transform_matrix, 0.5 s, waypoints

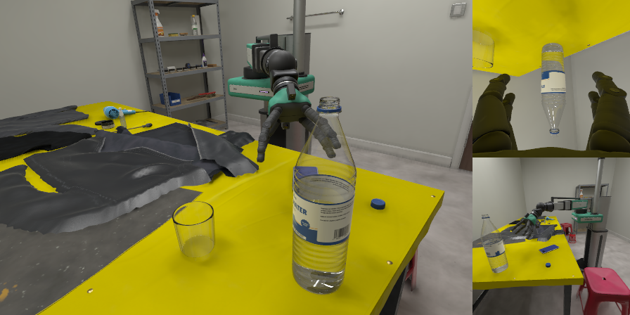R 658 645 927, 55 58 -60, -73 69 0, 126, tips 18 -74 147, 18 74 147, -18 74 147, -18 -74 147. Camera 1103 941 1141, -62 -68 -39, -71 70 -6
matrix: -0.414 -0.725 0.550 0.658 -0.438 0.689 0.578 0.645 -0.798 -0.002 -0.603 0.927; gripper: 0.126; thumb: 0.018 -0.074 0.147; index: 0.018 0.074 0.147; middle: -0.018 0.074 0.147; ring: -0.018 -0.074 0.147

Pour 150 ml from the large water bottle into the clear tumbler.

matrix: -0.406 -0.725 0.556 0.658 -0.430 0.688 0.585 0.645 -0.807 -0.002 -0.591 0.885
